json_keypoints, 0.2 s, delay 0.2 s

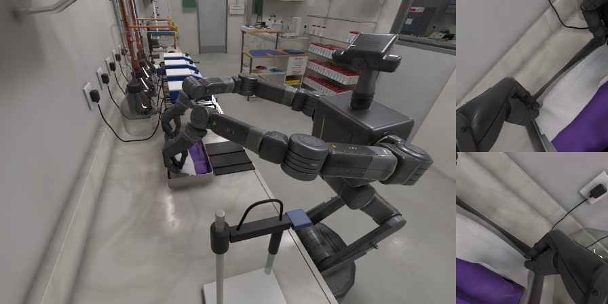R 681 -282 61, 0 0 -100, 100 0 0, 0, tips 16 36 125, 22 49 125, 5 47 125, -13 47 122, -28 49 109. L 681 -65 61, 2 -1 -100, -98 18 -2, 0, tips 14 -35 125, 22 -48 125, 4 -48 125, -12 -47 121, -27 -49 109. Base. Camera 675 561 547, -23 -79 -57, -96 26 2
{"right": {"points": [681.8, -282.0, 181.2, 671.4, -282.1, 61.3, 691.4, -282.0, 61.2], "thumb": [16.1, 35.7, 125.3], "index": [21.7, 49.0, 125.2], "middle": [4.5, 47.2, 125.1], "ring": [-12.7, 47.3, 121.9], "little": [-27.9, 49.0, 109.4]}, "left": {"points": [678.4, -64.7, 181.1, 670.8, -63.5, 60.9, 690.5, -67.2, 61.3], "thumb": [14.4, -35.0, 124.7], "index": [21.6, -48.1, 124.9], "middle": [4.1, -47.8, 125.0], "ring": [-12.1, -47.2, 121.2], "little": [-27.4, -48.9, 108.9]}, "base": [0.0, 0.0, 0.000]}

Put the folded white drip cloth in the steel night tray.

{"right": {"points": [691.4, -281.5, 174.4, 678.8, -282.0, 54.7, 698.8, -281.9, 54.3], "thumb": [16.6, 50.1, 120.7], "index": [20.3, 41.2, 122.3], "middle": [3.8, 44.6, 123.7], "ring": [-12.6, 48.0, 121.8], "little": [-27.8, 49.0, 109.4]}, "left": {"points": [687.8, -65.2, 175.2, 677.6, -64.2, 55.2, 697.3, -67.3, 55.2], "thumb": [16.1, -49.0, 120.3], "index": [20.4, -40.9, 122.2], "middle": [4.6, -45.6, 123.1], "ring": [-12.0, -47.0, 121.2], "little": [-27.9, -48.4, 108.7]}, "base": [-0.1, 0.0, 0.000]}
